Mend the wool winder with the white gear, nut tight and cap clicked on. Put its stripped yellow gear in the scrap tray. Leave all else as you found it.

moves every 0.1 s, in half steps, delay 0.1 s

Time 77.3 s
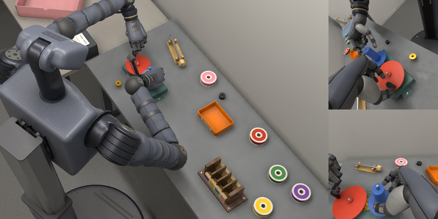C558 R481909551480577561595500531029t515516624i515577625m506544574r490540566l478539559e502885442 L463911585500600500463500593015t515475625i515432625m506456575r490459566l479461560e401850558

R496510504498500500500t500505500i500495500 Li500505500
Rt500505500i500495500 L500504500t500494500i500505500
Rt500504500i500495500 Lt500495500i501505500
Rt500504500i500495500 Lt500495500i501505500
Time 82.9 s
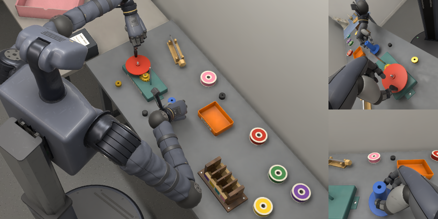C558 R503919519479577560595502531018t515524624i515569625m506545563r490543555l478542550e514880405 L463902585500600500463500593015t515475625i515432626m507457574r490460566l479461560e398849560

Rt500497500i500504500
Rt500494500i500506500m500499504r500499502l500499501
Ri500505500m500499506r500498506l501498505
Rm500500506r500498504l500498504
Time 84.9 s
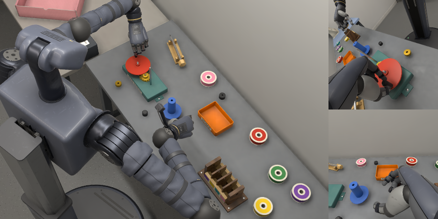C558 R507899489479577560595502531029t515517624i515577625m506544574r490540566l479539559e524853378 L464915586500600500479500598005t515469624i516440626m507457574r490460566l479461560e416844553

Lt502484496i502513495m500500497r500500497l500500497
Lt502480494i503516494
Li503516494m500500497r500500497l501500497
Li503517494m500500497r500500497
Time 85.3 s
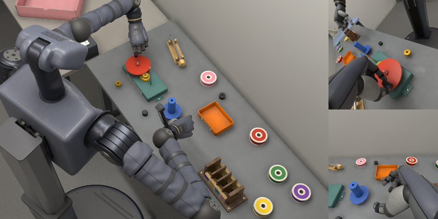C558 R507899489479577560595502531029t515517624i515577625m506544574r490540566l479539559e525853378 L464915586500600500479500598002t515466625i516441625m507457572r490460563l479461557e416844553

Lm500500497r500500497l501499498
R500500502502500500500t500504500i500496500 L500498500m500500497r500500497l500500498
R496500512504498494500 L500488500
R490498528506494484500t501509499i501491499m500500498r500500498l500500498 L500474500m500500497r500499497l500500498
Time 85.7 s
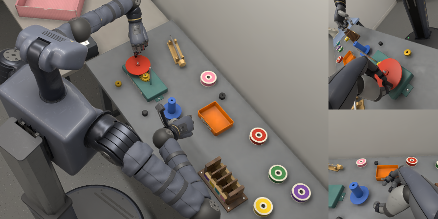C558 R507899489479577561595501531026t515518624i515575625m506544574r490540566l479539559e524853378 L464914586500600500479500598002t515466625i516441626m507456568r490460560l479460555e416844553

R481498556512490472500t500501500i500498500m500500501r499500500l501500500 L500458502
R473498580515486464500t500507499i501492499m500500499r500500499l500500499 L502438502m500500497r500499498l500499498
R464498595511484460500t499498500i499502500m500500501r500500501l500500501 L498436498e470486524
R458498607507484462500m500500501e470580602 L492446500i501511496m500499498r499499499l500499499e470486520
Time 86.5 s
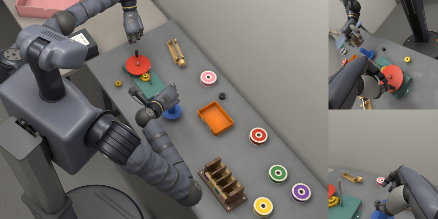C558 R496899522500577564580461546021t515521624i515572625m506543574r490540566l478539559e514880406 L459899588501600500479500598000t515460624i517446626m506457573r490460565l478461559e400844561

Lt501493497i501508497m500500499r500500499l501499499
L502498498t502486495i503514494m500500497r500500497l501500497
Lt501489496i502511496l501500497
Lt501496499i500504499m500500497r500500497l501500497
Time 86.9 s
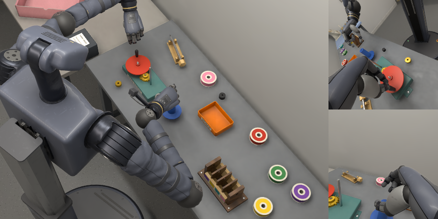C558 R497898520500576564580461546021t515521624i515572625m506543574r490540566l478539559e514880406 L460899587500600500479500598000t515459624i518449625m506456572r490460564l479461558e401844561

Lt500497499i499503499m501500497r500500497l500500497
Lm501500497l500499498
Lr500499499
Lt501501500i500496501m500500501
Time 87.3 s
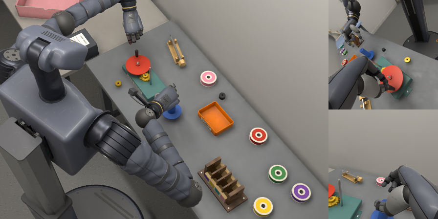C558 R497898520500576564580461546021t515521624i515572625m506543574r490540566l478539559e514880406 L460899587500600500479500598000t514459624i517448626m507456568r491460561l479460555e400844561

Lt500521503i498469503m499496517r499500508l501500502
Lt499547500i498444495m497471541r498492533l502502520
Lt498560490i504435483m497439542r496453552l497480545
Lt500554481i506455481m499426521r497415534l491436540
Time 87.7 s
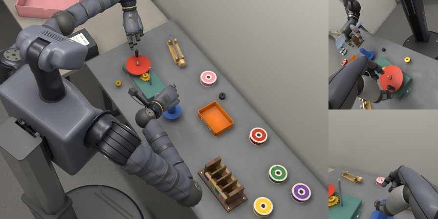C558 R496898521500577564580461546021t515521624i515572625m506543574r490540566l478539559e514880406 L460899587500600500479500598054t514492627i515405626m504441602r489458585l481463569e400844561

Lt500531484i505480488r499423508l487416506
Lt502514490i502493494
Lt502506495i501496496m500487495r501485492l499474481
Lt501502497
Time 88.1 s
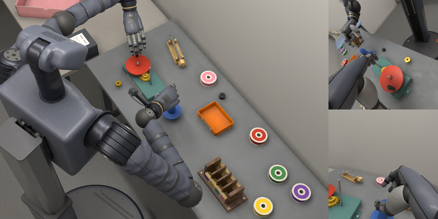C558 R497898521500577564580462546021t515521624i515572625m506543574r490540566l478539559e514880406 L460899587500600500479500598096t515534609i521372609m504377611r487373607l467379588e400844561

Lt500499500i500502502m500499501r500500501l502499499
L500502498500494500500t500491508i500512510m500511509r500511509l503508509
L502506496500486500500t500489509i500513510m500513510r500512510l502510511
L504512492500474500500t500490508i500507505m500508506r500511508l502509509
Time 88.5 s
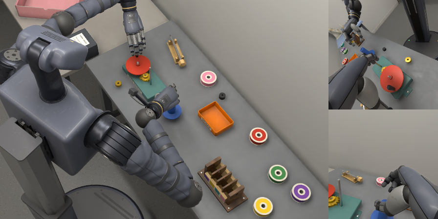C558 R497898521500576564580462546021t515521624i515572625m506543574r490540566l478539559e514880406 L460899587500600500475500597096t515530612i521378614m504378615r488376611l471380590e400845561

L506516488500458500500t500494504i500503502
L508520484500446500500t500501499i500503501
L508524482500440498500t500505496i500503502m500502501
L508524480500440498500t500501499
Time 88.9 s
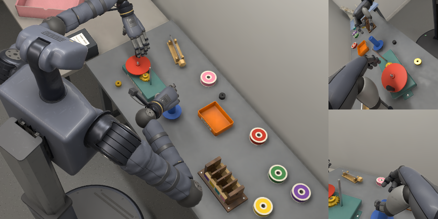C558 R497898521500577564580462546021t515521624i515572625m506543574r490540566l478539559e514880406 L462903584500600501445499583096t515524617i521384618m504383619r488384616l472387596e390851561

L508524480498438500500t500497502
L510526480498438500500t500495502e440528489
L510526480500438498500t500495502i500503501m500502501
L510524480500438498500t500502499i501500500m500500501
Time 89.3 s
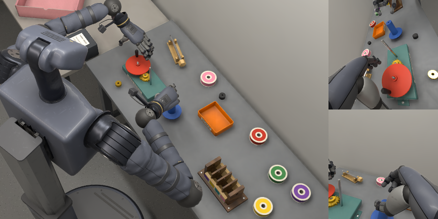C558 R497898521500577564580462546021t515521624i515572625m506543574r490540566l478539559e514880406 L464909580500600500413500549096t515522617i521385619m504385620r488384616l472387596e376860559

L510524480500438500500t501501500i500499500
L508524482500442500500
L508522484500446500500t500499501
L508516488498458500500m500500499
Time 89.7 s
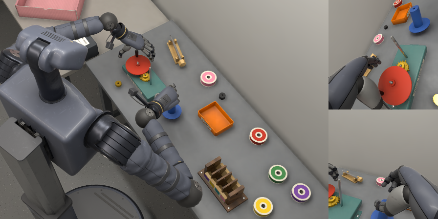C558 R497898521500576564580461546021t515521624i515572625m506543574r490540566l478539559e514880406 L466914576500600500400500506096t516522618i521385619m504384621r488384616l472387596e367865555

L506510492498472500500
L502506496500486500500
hold
hold
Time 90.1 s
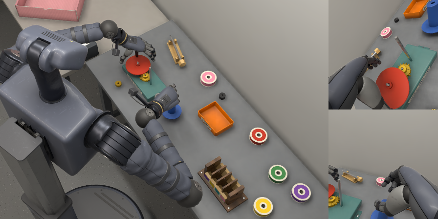C558 R497898521500577564580461546021t515521624i515572625m506543574r490540566l478539559e514880406 L467916574500600500401500487096t515522618i521385619m504385620r488384616l472387596e366867553

L500500500500500500500
hold
L500502500t500498500i500501500m500501501r500501501l500501501
L500510500
L500518498t500499500
L500524498
L500524500
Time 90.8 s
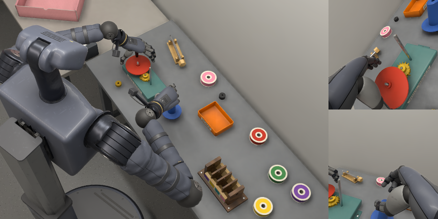C558 R497898521500577564580461546021t515521624i515572625m506543574r490540566l478539559e514880406 L467918574500600500401500487096t515520618i521386619m504385621r488385617l472388597e366868552

L500522500
L500518500t500496503i500505503m500506503r500506504l500510507
Lt500490506i500511506m500512505r500512504
Lt500490505i500511506r500506503
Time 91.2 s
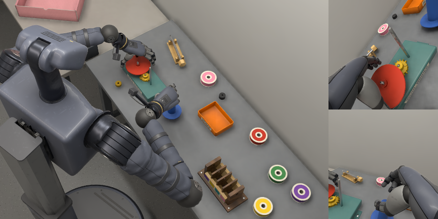C558 R497898521500577564580462546021t515521624i515572625m506543574r490540566l478539559e514880406 L467923574500600500401500487096t515519619i521387620m504387622r488386618l472391599e367870551

Lt500496501i500502500m500500501r500504501l500501501
Lt500488503i500504501m500501500r500503501l500501500
Lt500480504i500508502m500504500
Lt500478504i500511504m500506501r500502500
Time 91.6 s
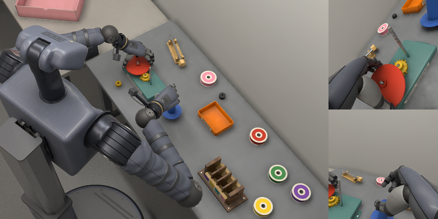C558 R497898521500576564580461546021t515521624i515572625m506543574r490540566l478539559e514880406 L467924574500600500401500487096t515513622i521393623m504393625r488395621l472399604e367870551

Lm500506501
Li499512503m500507501r500503501
Lt499481503
Lt499482503
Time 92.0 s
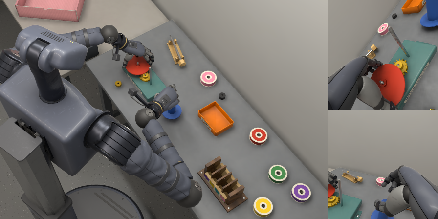C558 R496898520500576564580461546021t515521624i515572625m506543574r490540566l478539559e514880406 L466923574500600500401500487096t516511623i521393624m504393625r488397622l473402605e366870551

L500498500
L500488500i499510503m500505501r500501500
L500476500i499509503
L500464500t499483504m501505501
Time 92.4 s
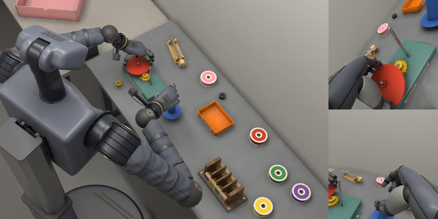C558 R497898521500577564580462546021t515521624i515572625m506543574r490540566l478539559e514880406 L467923574500600500401500487096t515512623i521394624m504394625r487398622l473402605e366870551

L500458500t499483503
L500460500t500483503i500511503m500508500l499497499
L500466500t501511498i501496499m499500499r500499499l499496498
L500470500
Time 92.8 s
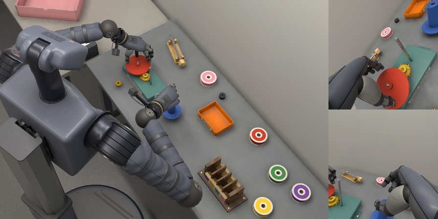C558 R497898520500576564580461546021t515521624i515572625m506543574r490540566l478539559e514880406 L467914574500600500401500487077t515494626i520404627m504400626r487399622l473401605e366867553

L500480500m500497500
Lr500499500
hold
L500500500t500504499i500497499m500496500r500496500l500498499
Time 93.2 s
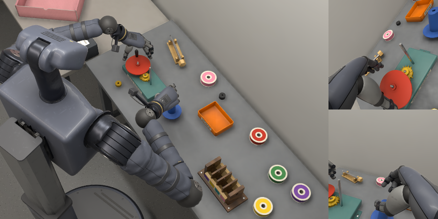C558 R497898521500576564580461546021t515521624i515572625m506543574r490540566l478539559e514880406 L467910574500600500401500487095t515508624i521398625m504398625r487397621l472398603e366866554

Lt500512494i500489494m500488495r500488496l501493495
Li500489494
Li500492496
Li500495497m500498499l499496497
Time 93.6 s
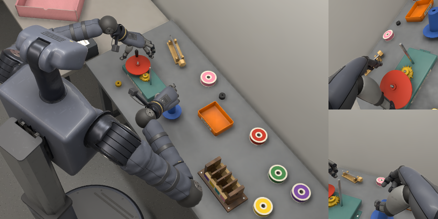C558 R497898521500577564580462546021t515521624i515572625m506543574r490540566l478539559e514880406 L467910574500600500401500487096t515520619i521390623m504387621r487386618l473394601e366866554

Li500496497
Li500496497
Li500496497l499496497
Li500496497
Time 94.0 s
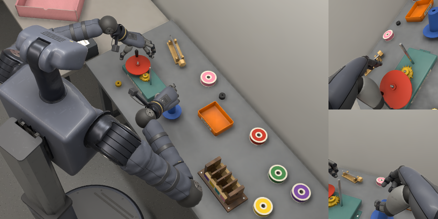C558 R497898521500577564580461546021t515521624i515572625m506543574r490540566l478539559e514880406 L467910574500600500401500487096t515520618i521390622m504386621r487385618l473393600e366866554

L500506500i500496497
L500516500i500496497l499496497
L500524500i500496497
L500528500i500496497
L500528500l499496497
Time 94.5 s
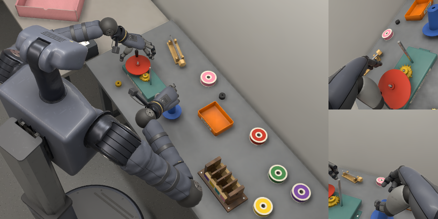C558 R497898521500577564580461546021t515521624i515572625m506543574r490540566l478539559e514880406 L467914574500600500401500487096t515520618i521390622m504386621r487385618l473391599e366867553

L498528498
L500528498i501496497
L500528500i501496497
L500524500i500496497
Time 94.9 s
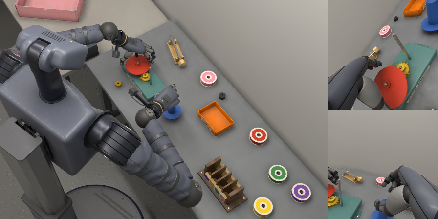C558 R497898521500577564580461546021t515521624i515572625m506543574r490540566l478539559e514880406 L467920574500600500401500487096t515520618i521390622m504386621r487385618l472389598e366869552

L500520500t500497502i500503501m500503502r500505502l500507505
L500512500t500489506i500509503m500511505r500513504l500509506
Li500505502m500511504
Lt500495501m500498499r500505502l500502501
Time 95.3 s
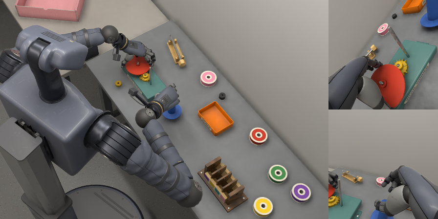C558 R497898521500577564580462546021t515521624i515572625m506543574r490540566l478539559e514880406 L467924574500600500401500487096t515517621i521394624m504390623r487391620l472395602e367870551

Lt500483503i500510503m500498499
Lt500467503i500521505m500504500
Lt501456502i499528505m500510501
Lt501458501i499529505
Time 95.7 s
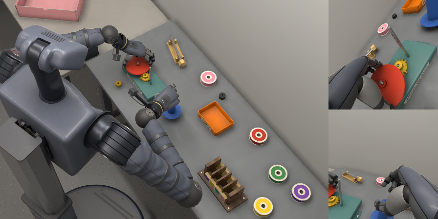C558 R496898520500576564580461546021t515521624i515572625m506543574r490540566l478539559e514880406 L467924574500600500401500487096t515511622i522394624m504394624r487396622l472400604e366870551

Lt501457501i498531505m500510502r500502500l500499500
hold
hold
Lt501464502i498525505m501507501r501506501
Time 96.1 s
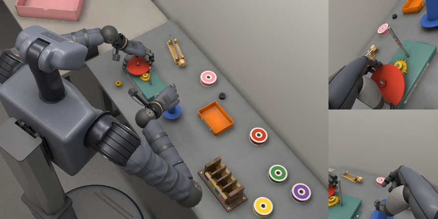C558 R496898520500576564580461546021t515521624i515572625m506543574r490540566l478539559e514880406 L467923574500600500401500487096t515511623i522394624m503394624r487397622l472399604e366870551

Lt500474502i498520504m501505500r501505501
Lt500483502i498515504m501503500r500503501
L500502502t500489502i499512504m500501500r500501500
L500498500t499491501i499511503
L500494500t499483502i498518504m500503500r501502500
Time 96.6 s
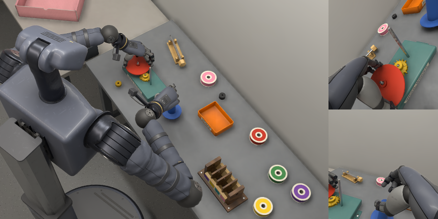C558 R496898520500576564580461546021t515521624i515572625m506543574r490540566l478539559e514880406 L467923574500600500401500488096t516512623i522394624m504394624r487398622l472399604e367870551

L500490502t500471503i498524505m501507501r501504501
L500486500t500473503i498523505
L498488502t498477503i499516504m501504501
L498498500t500489502i501500500m500506501r499500500
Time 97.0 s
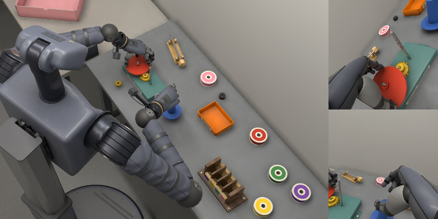C558 R497898520500576564580461546021t515521624i515572625m506543574r490540566l478539559e514880406 L467920574500600500401501487076t515496626i520410628m505399625r488401622l472399604e366869552

L500496502t500503501i501494498m499504500r500499499
Lt500508500i501492498m499502500r500498499
L500496500t500511499i500491498m500498500
Lt500516497i500487497m500495500r500498500
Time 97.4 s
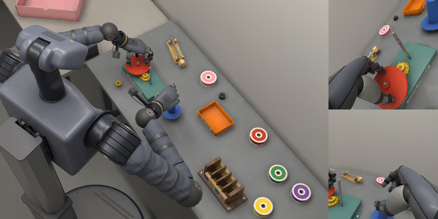C558 R497898521500577564580462546021t515521624i515572625m506543574r490540566l478539559e514880406 L467920574500600500401500487071t515493627i521411628m504403625r488400622l472399604e366869552

Lt500513498m500496500r500498500
L500500500
hold
Lt500502500i500496499m500498500r500498500l500499499
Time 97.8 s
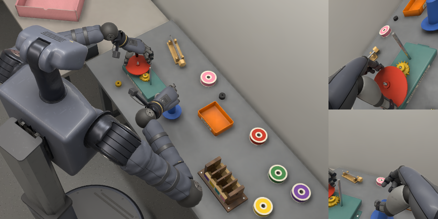C558 R497898521500577564580462546021t515521624i515572625m506543574r490540566l478539559e514880406 L467919574500600500401500487092t515508624i521401626m504399625r488398622l472399604e366869552

L500494500t500504499i500493498m500495500r500495500l500496498
L500484500t500504499
L500468502500504500500
L498456504502510498500
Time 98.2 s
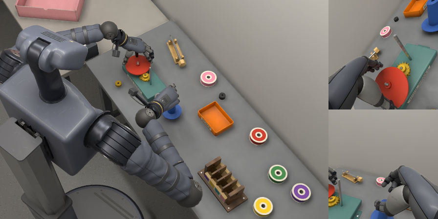C558 R497898521500576564580461546021t515521624i515572625m506543574r490540566l478539559e514880406 L467917574500600500401500488096t515511623i521395624m504394625r488393622l472395602e366868552

L498454506506524496500
L496460508508542494500
L498468510508548492500
L498474510508544492500
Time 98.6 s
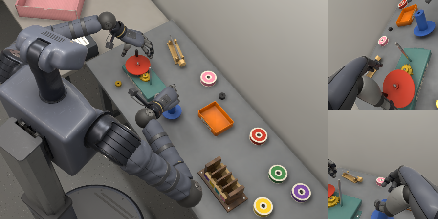C558 R497898521500576564580461546021t515521624i515572625m506543574r490540566l478539559e514880406 L466908576504600504401504511096t515512623i521394624m504394625r488393622l472395602e365864555

L498480508506532496500
L498486506504520498500
L498492502502512498500
hold
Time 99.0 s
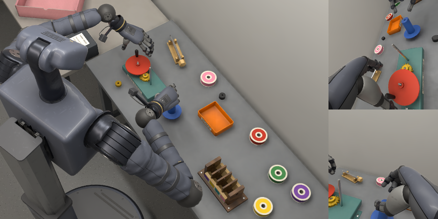C558 R497898521500577564580462546021t515521624i515572625m506543574r490540566l478539559e514880406 L466904578508599507406506533096t515512623i521394624m504394625r488393622l472395602e366861557

hold
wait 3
L500502500
hold
hold
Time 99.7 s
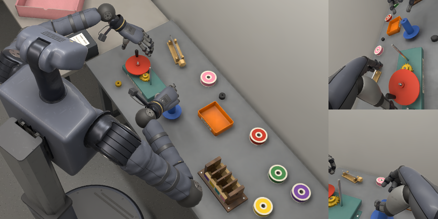C558 R497898521500577564580461546021t515521624i515572625m506543574r490540566l478539559e514880406 L466904578509599507406506533096t515512623i521394624m504394625r488393622l472395602e367861557

hold
Lm500502500
Li498500500m500519499r500511501l500503502
Li496500500m500545485r500542494l502525507
Li495500500m502554462r502563467l506554497
Lm502538457r503549448l507560468
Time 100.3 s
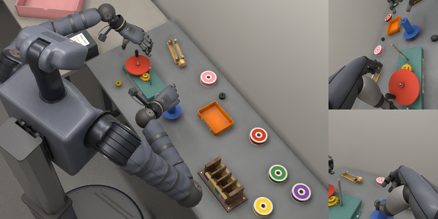C558 R497898521500576564580461546021t515521624i515572625m506543574r490540566l478539559e514880406 L466904578509599507406506533090t515512623i519395624m504418622r487412622l473404606e367861557

Lm502515471r502521458l504535452
hold
Lm500501494l500499488
Lt500499500i500501500m500500495r500499495l500499496
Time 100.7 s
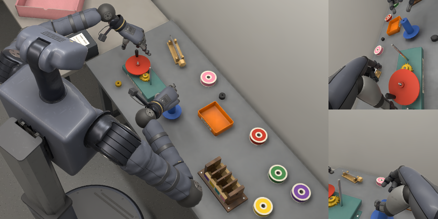C558 R497898521500577564580461546021t515521624i515572625m506543574r490540566l478539559e514880406 L466904578509599507406506533071t515512623i515396624m506456579r490461571l479462564e367861557

L500500502502504500500t500491501i500509501
L498500502502510498500t500486501i500512500
L498500504504522496500t500485501i500507499
L498500508506534494500t500487500i500504498
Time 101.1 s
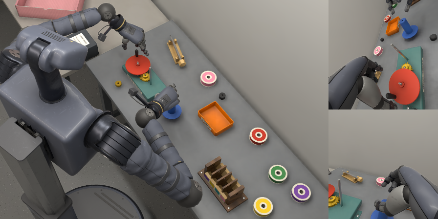C558 R497898521500577564580461546021t515521624i515572625m506543574r490540566l478539559e514880406 L466904578510599507407506537057t515503624i515407627m506456574r490460566l478461560e367861557

L498500512510546494500t500487500i500509499
L496500514510552492500t500487500i500512500
L496500514510554492500t500489500i500513500
L496500514512556492500t500491500i500512500
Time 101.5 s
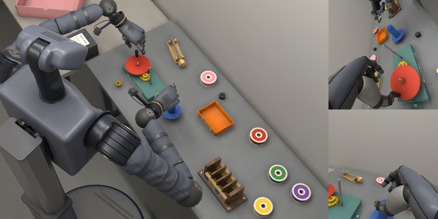C558 R497898521500577564580461546021t515521624i515572625m506543574r490540566l478539559e514880406 L465904581518598509424507565034t515487624i515418625m506456574r490460566l478461560e371860558

L496500516512556492500t500492500i500510500
L496500516510556492500t500496499i500506499
L496500514510552492500t501481495i502520495m500500497r500500497l501500498
L498500512510546492500t500499500i500502500m500501500r501500500l501500500
